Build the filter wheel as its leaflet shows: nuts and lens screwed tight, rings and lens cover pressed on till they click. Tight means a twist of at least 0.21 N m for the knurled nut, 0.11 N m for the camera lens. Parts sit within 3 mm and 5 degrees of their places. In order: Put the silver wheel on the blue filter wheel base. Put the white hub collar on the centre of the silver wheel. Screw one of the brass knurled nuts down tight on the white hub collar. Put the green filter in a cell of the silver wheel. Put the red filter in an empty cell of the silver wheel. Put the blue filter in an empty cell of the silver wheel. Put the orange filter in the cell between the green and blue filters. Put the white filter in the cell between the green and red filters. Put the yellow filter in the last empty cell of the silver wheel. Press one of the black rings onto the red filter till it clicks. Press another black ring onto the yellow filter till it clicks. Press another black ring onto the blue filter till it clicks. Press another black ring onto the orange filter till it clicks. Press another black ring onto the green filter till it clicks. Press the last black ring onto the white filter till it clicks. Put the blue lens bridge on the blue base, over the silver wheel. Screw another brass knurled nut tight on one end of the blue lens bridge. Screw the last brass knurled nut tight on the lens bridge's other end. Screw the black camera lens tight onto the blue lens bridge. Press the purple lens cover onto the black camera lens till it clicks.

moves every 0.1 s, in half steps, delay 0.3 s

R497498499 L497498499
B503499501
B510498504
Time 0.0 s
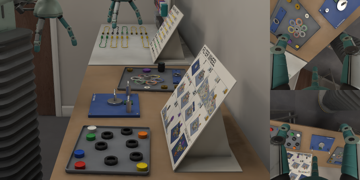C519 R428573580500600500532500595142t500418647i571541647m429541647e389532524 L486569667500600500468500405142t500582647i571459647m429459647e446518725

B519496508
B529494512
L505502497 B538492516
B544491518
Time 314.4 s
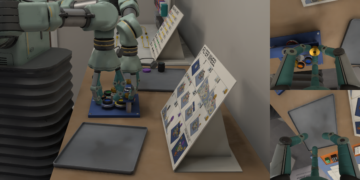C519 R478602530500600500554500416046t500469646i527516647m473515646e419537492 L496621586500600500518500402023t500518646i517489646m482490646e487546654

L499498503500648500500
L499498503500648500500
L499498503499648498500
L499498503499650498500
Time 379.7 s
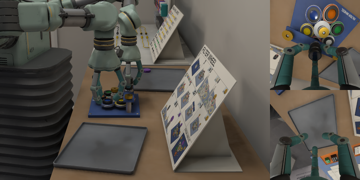C519 R478602530500600500554500416046t500469646i527516647m473515646e419537492 L495617608500600500407500537036t500526647i522487646m478487647e487535674

L497498504500350500500i501500500m498499500
L499498503499350498500t500501500
L497498504499350498500t500501500
L499498503500350500500
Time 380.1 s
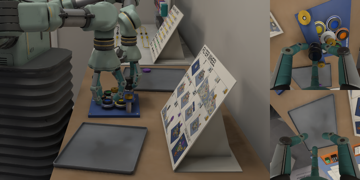C519 R478602530500600500554500416046t500469646i527516647m473515646e419537492 L495617608500600500416500446043t500529647i525485646m475485647e487537675

L497496504500350500500
L499496503500352500500e502506499
L496498502500352500500
L496498502500350500500
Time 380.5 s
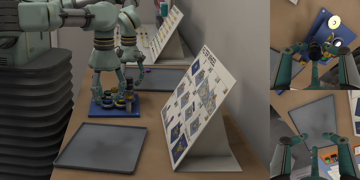C519 R478602530500600500554500416046t500469646i527516647m473515646e419537492 L495617608500600500475500403044t500530647i526485646m474485647e488538675

L496498502500350500500
L499498503500350500500
L499498503499350498500
L499498503499350498500
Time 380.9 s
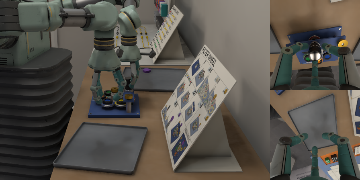C519 R478602530500600500554500416046t500469646i527516647m473515646e419537492 L495617608500600500557500418045t500530647i526485646m474485647e488539676

L497498504500350500500
L496498502500350500500
L499498503500350500500
L498498501500350500500
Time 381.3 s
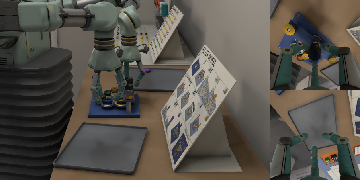C519 R478602530500600500554500416046t500469646i527516647m473515646e419537492 L495617608500600500600500499045t500530647i526485646m474485647e489542677

L499498503500350500500
L499498503500350500500
L499496503500352500500
L497498504500358500500
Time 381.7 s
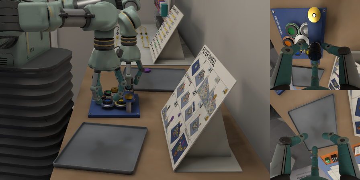C519 R478602530500600500554500416046t500469646i527516647m473515646e419537492 L495617608500600500574500568045t500530647i526485646m474485647e490545677

L496496502499398498500
L496498502
L496498502500480500500
hold
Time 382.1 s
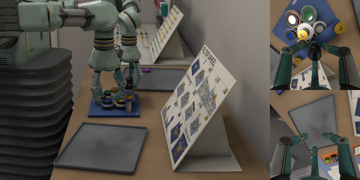C519 R478602530500600500554500416046t500469646i527516647m473515646e419537492 L495617608500600500493500600045t500530647i526485646m474485647e490549678

L499498503
hold
Lt500495500i496502501m505503500
L499498503500502500500
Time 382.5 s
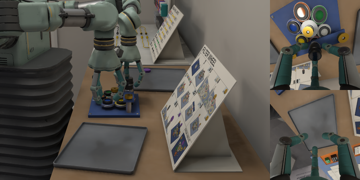C519 R478602530500600500554500416046t500469646i527516647m473515646e419537492 L495617608500600500484500599045t500530647i526485646m474485647e491550678

L497496504499504498500t500495500i496502500
Lt500495500i495503500m505503500
L496496502500528500500t500495500i495503500m505503500
L498498501500570500500t500497499i496502498m504502498
